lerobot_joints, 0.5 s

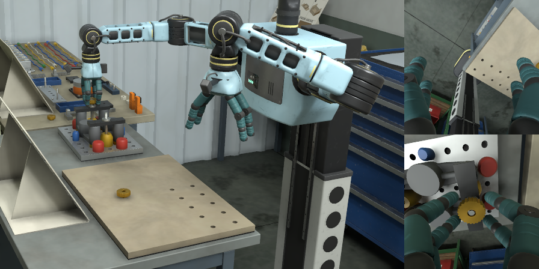R joints 56 83 -58 77 -93 88 -88, 426 -570 133, 0 0 -100, -16 -99 0, 33, tips 19 -24 131, 19 25 131, -19 24 131, -19 -24 131. L joints 116 66 -91 103 106 -110 164, 433 316 334, 0 0 -100, 57 -82 0, 112, tips 19 66 131, 19 -66 131, -19 -66 131, -19 66 131. Torso joints 758. Base. Camera 1139 1526 831, -45 -82 -35, -88 46 5
{"right_j1.pos": 56.3, "right_j2.pos": 82.8, "right_j3.pos": -57.5, "right_j4.pos": 76.8, "right_j5.pos": -93.4, "right_j6.pos": 88.3, "right_j7.pos": -87.7, "right_grip.pos": 29, "right_thumb_x.pos": 18.8, "right_thumb_y.pos": -24.2, "right_thumb_z.pos": 131.2, "right_index_x.pos": 18.6, "right_index_y.pos": 24.6, "right_index_z.pos": 131.2, "right_middle_x.pos": -18.6, "right_middle_y.pos": 24.2, "right_middle_z.pos": 131.2, "right_ring_x.pos": -18.6, "right_ring_y.pos": -23.8, "right_ring_z.pos": 131.4, "left_j1.pos": 115.8, "left_j2.pos": 66.0, "left_j3.pos": -90.7, "left_j4.pos": 102.6, "left_j5.pos": 105.8, "left_j6.pos": -109.7, "left_j7.pos": 163.7, "left_grip.pos": 100, "left_thumb_x.pos": 18.6, "left_thumb_y.pos": 66.1, "left_thumb_z.pos": 131.0, "left_index_x.pos": 18.6, "left_index_y.pos": -66.1, "left_index_z.pos": 131.0, "left_middle_x.pos": -18.6, "left_middle_y.pos": -66.1, "left_middle_z.pos": 131.0, "left_ring_x.pos": -18.6, "left_ring_y.pos": 66.1, "left_ring_z.pos": 131.0, "t1.pos": 757.8, "forward.pos": 0.0, "left.pos": 0.0, "turn_left.pos": 0.0}

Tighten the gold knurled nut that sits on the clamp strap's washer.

{"right_j1.pos": 60.4, "right_j2.pos": 83.2, "right_j3.pos": -62.4, "right_j4.pos": 77.3, "right_j5.pos": -93.1, "right_j6.pos": 87.8, "right_j7.pos": -158.4, "right_grip.pos": 29, "right_thumb_x.pos": 18.8, "right_thumb_y.pos": -24.1, "right_thumb_z.pos": 131.3, "right_index_x.pos": 18.6, "right_index_y.pos": 24.8, "right_index_z.pos": 131.2, "right_middle_x.pos": -18.6, "right_middle_y.pos": 24.8, "right_middle_z.pos": 130.5, "right_ring_x.pos": -18.6, "right_ring_y.pos": -23.8, "right_ring_z.pos": 131.4, "left_j1.pos": 115.8, "left_j2.pos": 66.1, "left_j3.pos": -90.7, "left_j4.pos": 102.6, "left_j5.pos": 105.8, "left_j6.pos": -109.7, "left_j7.pos": 163.7, "left_grip.pos": 100, "left_thumb_x.pos": 18.6, "left_thumb_y.pos": 66.1, "left_thumb_z.pos": 131.0, "left_index_x.pos": 18.6, "left_index_y.pos": -66.1, "left_index_z.pos": 131.0, "left_middle_x.pos": -18.6, "left_middle_y.pos": -66.1, "left_middle_z.pos": 131.0, "left_ring_x.pos": -18.6, "left_ring_y.pos": 66.1, "left_ring_z.pos": 131.0, "t1.pos": 757.7, "forward.pos": -0.1, "left.pos": -0.1, "turn_left.pos": 0.0}
